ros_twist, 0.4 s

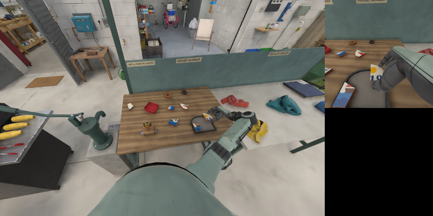R 611 -419 68, 13 58 -81, 98 -17 3, 37, tips 20 18 149, 19 94 150, 8 54 76, -14 52 67. Base. Camera 109 -6 760, 67 -5 -74, -7 -100 0

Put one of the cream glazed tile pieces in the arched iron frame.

twist: {linear: {x: -0.002, y: 0.000, z: -0.031}, angular: {x: 0.00, y: 0.00, z: 0.00}}
gripper: {position: 0.022}
thumb: {thumb_x: 0.000, thumb_y: 0.000, thumb_z: 0.000}
index: {index_x: 0.000, index_y: 0.000, index_z: 0.000}
middle: {middle_x: 0.000, middle_y: 0.000, middle_z: 0.000}
ring: {ring_x: 0.000, ring_y: 0.000, ring_z: 0.000}
cmd_vel: {linear: {x: 0.000, y: 0.000}, angular: {z: 0.000}}
